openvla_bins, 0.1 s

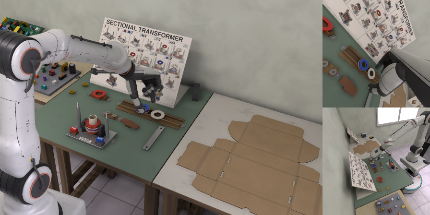R -55 -14 1417, 26 86 43, 44 -51 74, 43, tips 21 23 177, 21 111 178, 9 62 106, -14 57 94, -30 55 85. Base. Camera 899, 5 -81 -58

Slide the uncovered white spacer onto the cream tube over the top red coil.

137 130 135 128 127 129 80 128 128 128 128 128 128 128 128 128 128 128 128 128 128 128 128 128 128
